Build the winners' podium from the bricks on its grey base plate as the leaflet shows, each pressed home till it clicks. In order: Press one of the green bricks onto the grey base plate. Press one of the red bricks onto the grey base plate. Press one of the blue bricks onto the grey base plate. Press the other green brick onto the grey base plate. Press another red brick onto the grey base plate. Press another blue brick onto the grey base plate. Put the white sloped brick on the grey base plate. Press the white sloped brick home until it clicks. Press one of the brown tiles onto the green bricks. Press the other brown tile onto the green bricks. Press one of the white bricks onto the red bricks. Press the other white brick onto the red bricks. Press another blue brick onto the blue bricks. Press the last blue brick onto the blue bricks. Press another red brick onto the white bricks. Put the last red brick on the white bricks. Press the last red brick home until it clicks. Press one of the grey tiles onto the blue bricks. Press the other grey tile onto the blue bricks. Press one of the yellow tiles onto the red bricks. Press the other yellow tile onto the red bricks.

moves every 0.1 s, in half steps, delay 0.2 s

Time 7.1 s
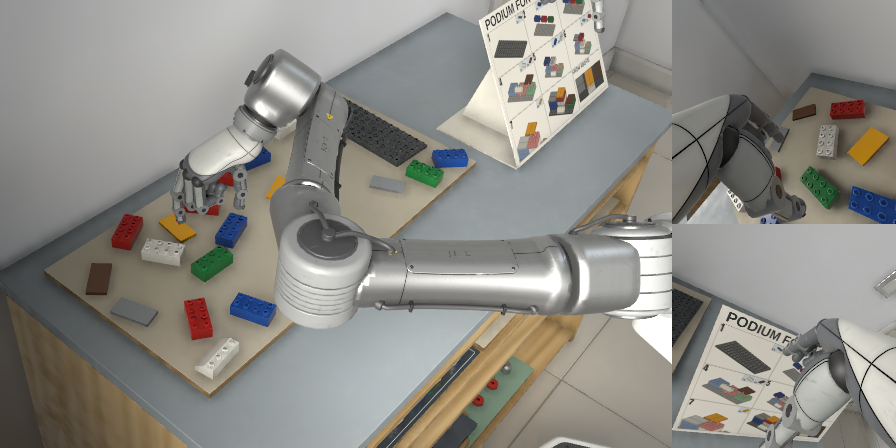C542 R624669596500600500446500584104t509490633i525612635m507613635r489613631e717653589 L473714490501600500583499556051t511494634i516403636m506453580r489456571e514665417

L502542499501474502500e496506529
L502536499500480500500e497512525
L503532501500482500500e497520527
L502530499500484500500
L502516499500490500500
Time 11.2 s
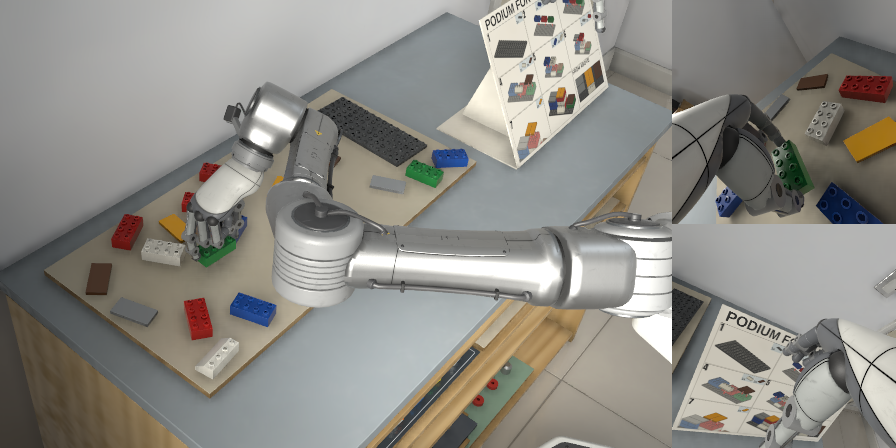C542 R625669596500600500446500584104t509490633i525612635m507613635r489613631e717653589 L477726498500600500573500568038t512487634i516413635m507453573r489456564e513667427

L550494614500548500500t500484498m500500497r500499497
L551498611500548500500t500484498m500500497
L551498611503546501500t500483498m500499498r500499498e508512572
L549498612503546501500t500483498r500499499e509506574
L550496614502546499500t500483498
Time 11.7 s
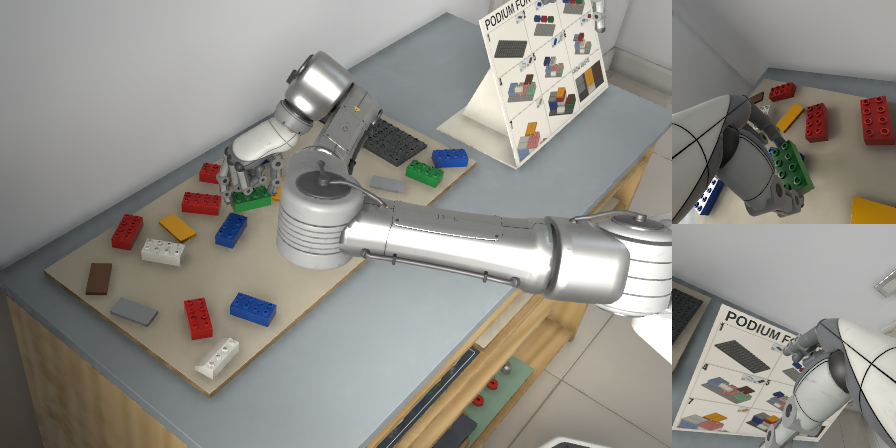C542 R624669596500600500446500584104t509490633i525612635m507613635r489613631e717653589 L488726526500600499594500535038t512487634i516413635m507452568r489454561e514670446

L550498614502548499500t500484498
L549500612503548501500t500484498
R501498497 L548498610503546501500t500483498
L549498612503546501500t500483498
L549498612504546500500t500483498
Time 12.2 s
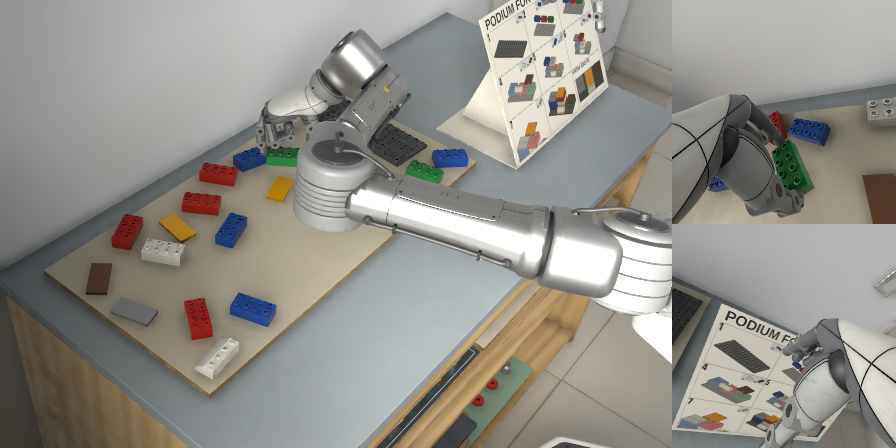C542 R624669596500600500446500584104t509490633i525612635m507613635r489613631e717653589 L502725557500600498600500491039t512487634i516413635m507452568r489454560e519672465

L549498612504548499500t500484498
L547500613502548499500t500484498
L544502605503544501500t500483498
L541508591504538500500t500483498
L531516572504532500500t500483498e537512552
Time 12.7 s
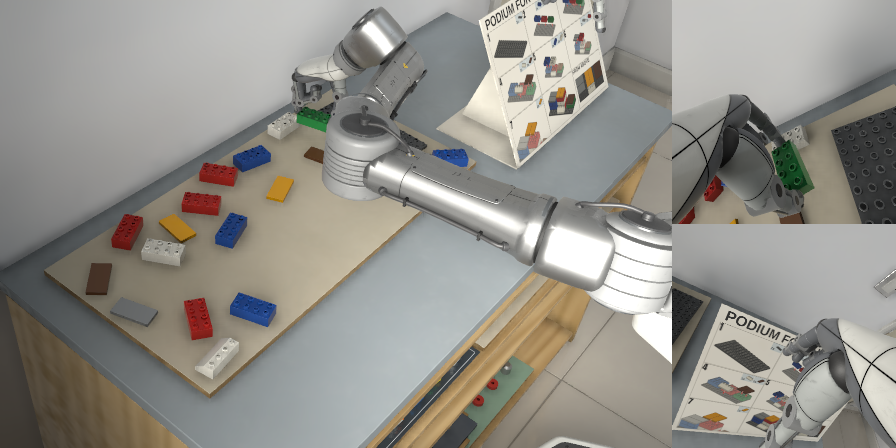C542 R625669596500600500446500584104t509490633i525612635m507613635r489613631e717653589 L516726590500600498585499447039t512487634i516413635m507452568r489454560e529674485

L521526550504526500500t500484498e527514532
L513524527504516500500t500484498
Lt500484498
Lt500483498
L499500496t500483498
